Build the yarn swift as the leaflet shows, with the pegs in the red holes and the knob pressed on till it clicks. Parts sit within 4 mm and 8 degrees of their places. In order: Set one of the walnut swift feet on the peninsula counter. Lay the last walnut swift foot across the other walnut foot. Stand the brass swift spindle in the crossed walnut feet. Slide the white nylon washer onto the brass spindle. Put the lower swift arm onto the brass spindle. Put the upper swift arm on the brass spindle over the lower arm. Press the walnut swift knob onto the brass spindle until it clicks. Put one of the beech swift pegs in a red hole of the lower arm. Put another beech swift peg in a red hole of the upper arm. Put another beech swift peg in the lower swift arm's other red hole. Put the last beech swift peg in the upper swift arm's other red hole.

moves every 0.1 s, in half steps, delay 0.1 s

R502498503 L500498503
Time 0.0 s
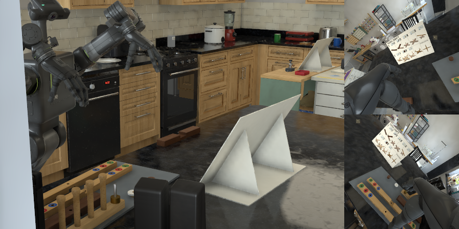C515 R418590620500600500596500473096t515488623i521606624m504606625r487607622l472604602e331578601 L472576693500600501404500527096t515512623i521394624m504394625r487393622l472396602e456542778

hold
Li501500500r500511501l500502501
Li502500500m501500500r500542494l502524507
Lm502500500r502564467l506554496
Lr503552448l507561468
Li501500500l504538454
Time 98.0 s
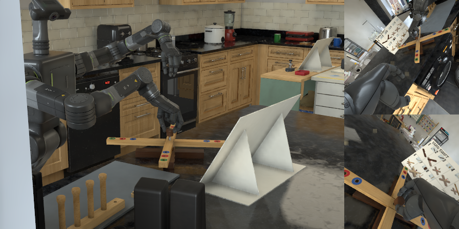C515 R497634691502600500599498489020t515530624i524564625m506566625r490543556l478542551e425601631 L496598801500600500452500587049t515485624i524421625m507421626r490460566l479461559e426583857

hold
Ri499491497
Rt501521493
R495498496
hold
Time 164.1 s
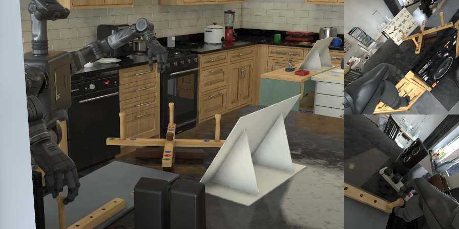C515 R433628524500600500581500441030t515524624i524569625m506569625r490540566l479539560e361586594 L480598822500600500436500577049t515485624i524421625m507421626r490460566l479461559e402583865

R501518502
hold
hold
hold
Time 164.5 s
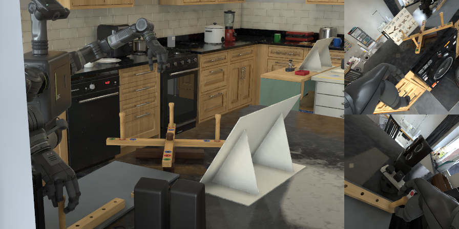C515 R433633524501600500581499441030t515524624i524569625m506569625r490540566l479539560e360586594 L480598822500600500436500577049t515485624i524421625m507421626r490460566l479461559e402583865

Rt500506500i500496500m500494500
Rt500512500i500490500m500489500
Rt500512500i500489500m500489500
Rt501503499i500499500m500498499
Rt501507498i499498499m500497498r500500498l500500498
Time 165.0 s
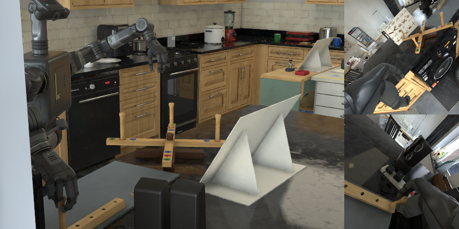C515 R433632524501600500581499441011t515533625i524559625m506560626r490540566l479539560e360586594 L480598822500600500436500577049t515485624i524421625m507421626r490460566l479461559e402583865

Rt501512496i499497499m500494497r500500497l501500497
R501484502t501513496i499494498m500493497
R501460502m500492497r500500497l501501497
R508438512t499510497i500497499m500490496r500500497
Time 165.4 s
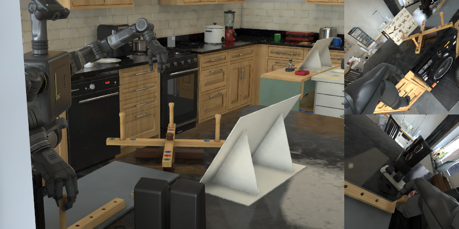C515 R433631524501600500581499441008t516537623i523557624m506561625r490540563l479539557e360586594 L480598822500600500436500577049t515485624i524421625m507421626r490460566l479461559e402583865

R517424532500498500500l500500498
R530434559500494500500r500500497l500500498
R540460580500492500500l500500498e479496501
R548484597500492500500
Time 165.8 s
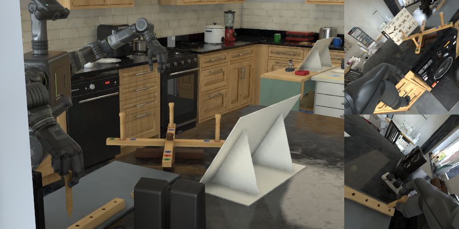C515 R437618532501600500582499443007t516536624i523556624m507561625r490540560l479540554e360585594 L480598822500600500436500577049t515485624i524421625m507421626r490460566l479461559e402583865

R551490602499492498500i499499500r500501498l500501498
R551492604500492500500
R553492603502492499500
R552492601502492499500r500501499l500501499
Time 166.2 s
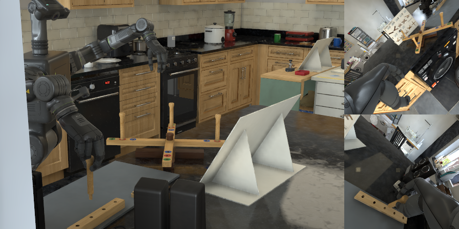C515 R448616552501600499585498448007t516536624i523557624m507561625r490541557l478541552e356584595 L480598822500600500436500577049t515485624i524421625m507421626r490460566l479461559e402583865

R552492600501490497500
R552492600500490500500
R551492602500492500500r499501499
R551490602500492500500
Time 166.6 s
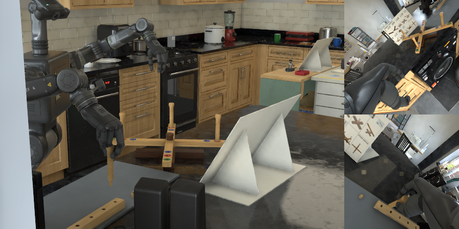C515 R458615573502600499588498453008t516536624i523557624m507561625r490541557l478542551e359585594 L480598822500600500436500577049t515485624i524421625m507421626r490460566l479461559e402583865

R550490600502492499500
R552490600502492499500
R552492600499492498500
R552492600499490498500
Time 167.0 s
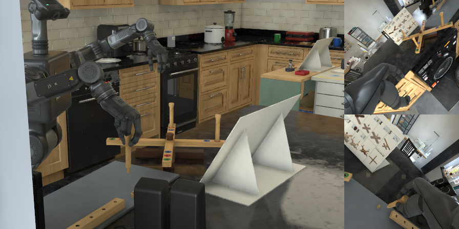C515 R469613593503600499591497458008t516536624i523557624m507561625r490542556l478542551e369589594 L481598822500600500436500577049t515485624i524421625m507421626r490460566l479461559e402583865

R551492602500490500500t498510496r500501500
R551492602502492499500e582518514
R550492600500492500500e582512519
R549492599499492498500
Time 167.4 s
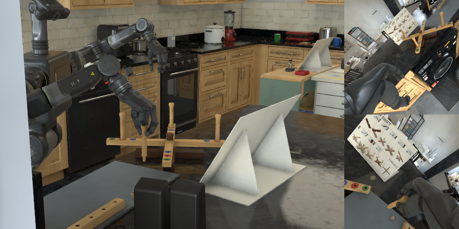C515 R479612613504600499593496463008t515536623i523556624m507561625r490543556l478542551e385594595 L481598822500600500436500577049t515485624i524421625m507421626r490460566l479461559e402583865

R550490600499492498500
R550492600500492500500
R549492599500490500500
R544502588499492498500
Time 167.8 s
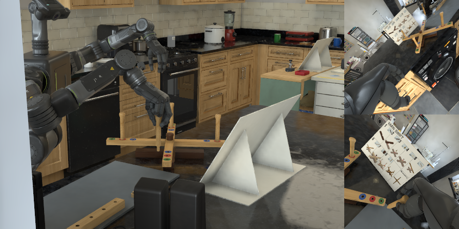C515 R490610634504600499595496469008t515536623i523556624m507561625r490543556l478542551e402596601 L481598822500600500436500577049t515485624i524421625m507421626r490460566l479461559e402583865

R532522567499494498500
R518534542
R506536517
R501524502
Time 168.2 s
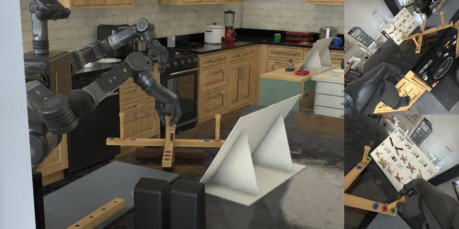C515 R496615646504600499596495472008t515536623i523556624m507561625r490543556l478542551e413599608 L481599823500600500436500577049t515485624i524421625m507421626r490460566l479461559e402583865

hold
R497502499
hold
hold
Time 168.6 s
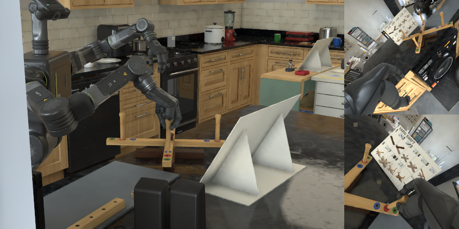C515 R496617646505600499596495472008t515536623i523556624m507561625r490543556l478542551e413600608 L481598822500600500436500577049t515485624i524421625m507421626r490460566l479461559e402583865

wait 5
R496498495
hold
hold
hold
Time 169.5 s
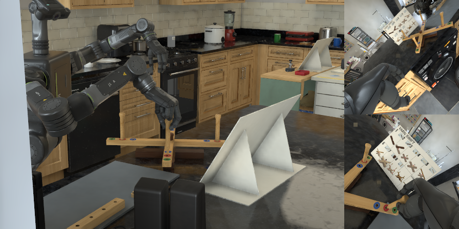C515 R496617646505600499596495472008t515536623i523556624m507561625r490543556l478542551e413600607 L481598822500600500436500577049t515485624i524421625m507421626r490460566l479461559e402583865

R497500499
R496500500
R494500501499500498500
R494500501
R495500503496500497500
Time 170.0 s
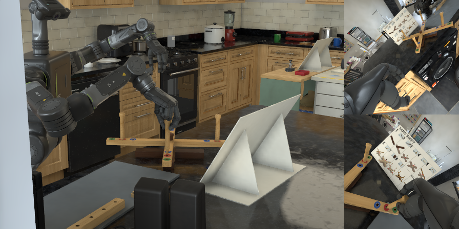C515 R495617646505600499596495473008t515536623i523556624m507561625r490543556l478542551e412600607 L481598822500600500436500577049t515485624i524421625m507421626r490460566l479461559e402583865

R496502502
R498504501
R499506498
R499508498
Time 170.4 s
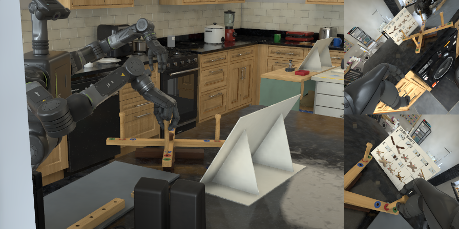C515 R495618647506600497596493473008t515536623i523556624m507561625r490543556l478542551e412601607 L481598822500600500436500577049t515485624i524421625m507421626r490460566l479461559e402583865

R497510499
R497510499t499509497i501499499m499490496e493498494
R498510496
R499510498
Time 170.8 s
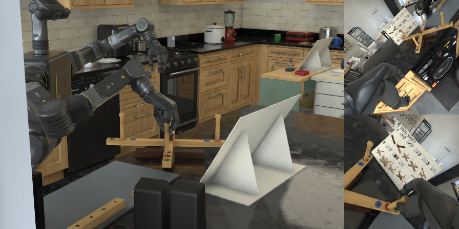C515 R495620647506600497596493473008t515536623i523556624m507561625r490543556l478542551e411601606 L481598822500600500436500577049t515485624i524421625m507421626r490460566l479461559e402583865

R497510499
R497510499
R499510498
R500510500
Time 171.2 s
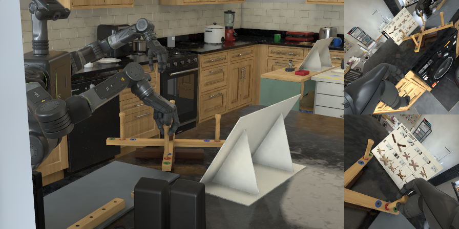C515 R495622647506600497596493473007t515536623i524556623m507560625r490543556l478542551e410601606 L481598822500600500436500577049t515485624i524421625m507421626r490460566l479461559e402583865

hold
hold
hold
hold
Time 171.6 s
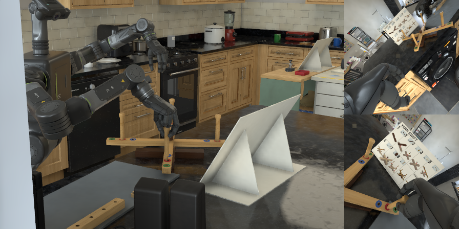C515 R495624647506600497596493473007t515536623i524556623m507560625r490543556l478542551e410602606 L481598822500600500436500577049t515485624i524421625m507421626r490460566l479461559e402583865

hold
hold
R497490499
R497482499
R497476499
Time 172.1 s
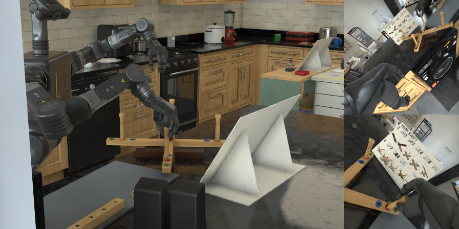C515 R495623647506600497596493473007t515536623i524556623m507560625r490543556l478542551e410602606 L481598822500600500436500577049t515485624i524421625m507421626r490460566l479461559e402583865

R499476498
R499476498
R499478498
R499484498
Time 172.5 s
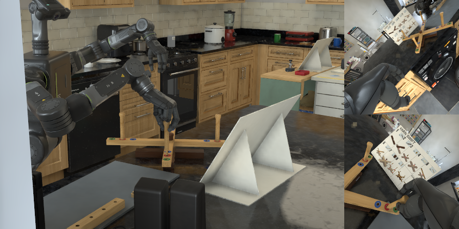C515 R495618647506600497596493473007t515536623i524556623m507560625r490543556l478542551e411600606 L481598822500600500436500577049t515485624i524421625m507421626r490460566l479461559e402583865

hold
hold
hold
Ri500501500m499490495
hold
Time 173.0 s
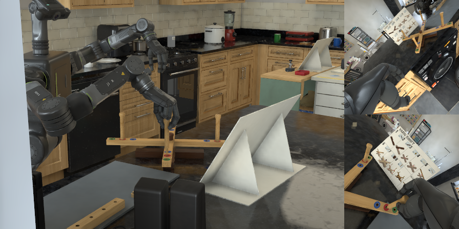C515 R495617647506600497596493473007t515536623i524556623m507560625r490543556l478542551e412600607 L481598822500600500436500577049t515485624i524421625m507421626r490460566l479461559e402583865

Rt501510497i499499500
hold
hold
R499500498
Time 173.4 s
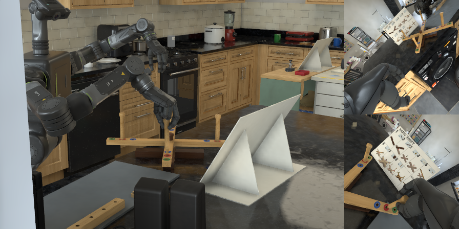C515 R495617647506600497596493473007t516536624i523556624m506560625r490543556l478542551e412600607 L481598822500600500436500577049t515485624i524421625m507421626r490460566l479461559e402583865

R502502499503500501500t498510497
R502502499
R500502500
R499504498
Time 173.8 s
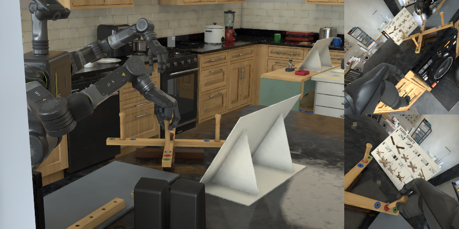C515 R495618647506600498596494473007t516536624i523556624m506560625r490543556l478542551e412600607 L481598822500600500436500577049t515485624i524421625m507421626r490460566l479461559e402583865

R497506499
R497508499
R497508499
R499510498
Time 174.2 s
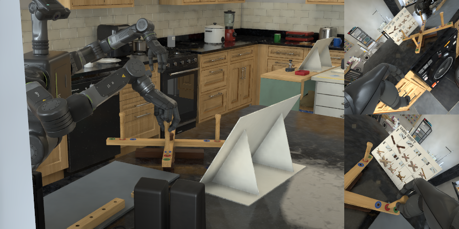C515 R495619647506600498596494473007t516536624i523556624m506560625r490543556l478542551e412600607 L481598822500600500436500577049t515485624i524421625m507421626r490460566l479461559e402583865

R499510498
R499510498
R499508498
R497508499t498510497m499491497
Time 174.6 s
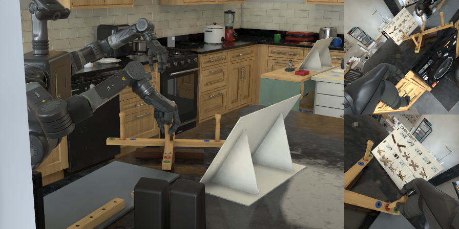C515 R495622647506600498596494473007t516536624i523556624m506560625r490543556l478542551e411601606 L481598822500600500436500577049t515485624i524421625m507421626r490460566l479461559e402583865

R497510499
R497510499
R499510498
R500506500t498510497i500498499
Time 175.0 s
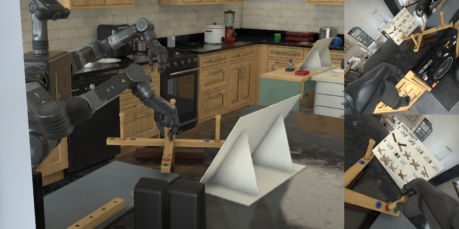C515 R495624647506600498596494473007t515536624i523556624m505560625r490543556l478542551e411602606 L481598822500600500436500577049t515485624i524421625m507421626r490460566l479461559e402583865

hold
hold
hold
R497490499
R497482499
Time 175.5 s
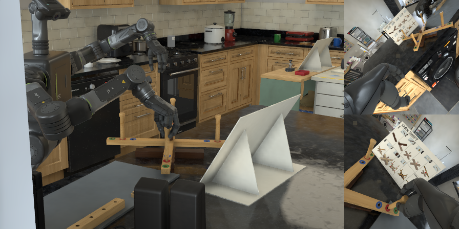C515 R495624647506600498596494473007t515536624i523555623m505560625r490543556l478542551e411602606 L481598822500600500436500577049t515485624i524421625m507421626r490460566l479461559e402583865

R499476498
R499476498
R499476498
R497478499
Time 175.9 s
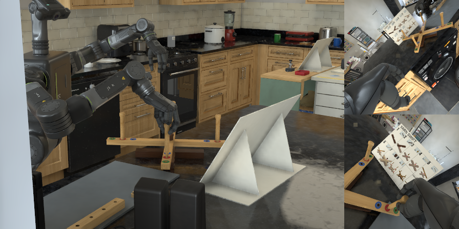C515 R495621647506600498596494472007t515536624i523555623m505560625r490543556l478542551e411601607 L481598822500600500436500577049t515485624i524421625m507421626r490460566l479461559e402583865

R497486499
hold
hold
R499498498
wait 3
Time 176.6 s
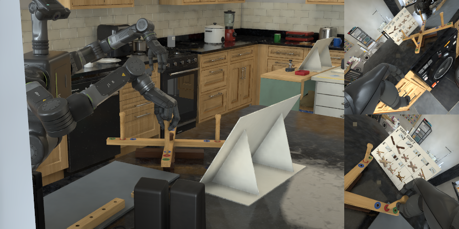C515 R495618647506600498596494473007t515536624i523555623m505560626r490543556l478542551e412600607 L481598822500600500436500577049t515485624i524421625m507421626r490460566l479461559e402583865

hold
R497500499503500501500
R498502501
R499504498
R499504498
R497506499
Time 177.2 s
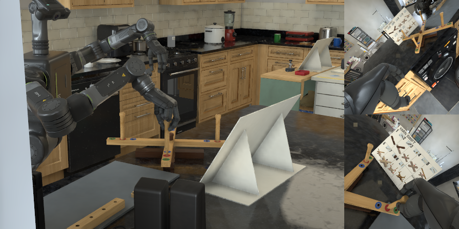C515 R495618647505600499596495473007t515536624i523555623m505560626r490543556l478542551e412600607 L481598822500600500436500577049t515485624i524421625m507421626r490460566l479461559e402583865

R497510499t497510496m501490495
R497510499
R499510498
R499510498
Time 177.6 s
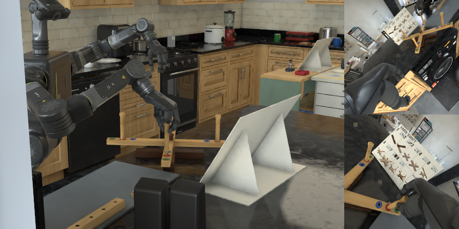C515 R495620647505600499596495472007t514535624i523554623m506560625r490543556l478542551e412601607 L481598822500600500436500577049t515485624i524421625m507421626r490460566l479461559e402583865

R499510498
R497508499t500511497
R498510501
R497510499
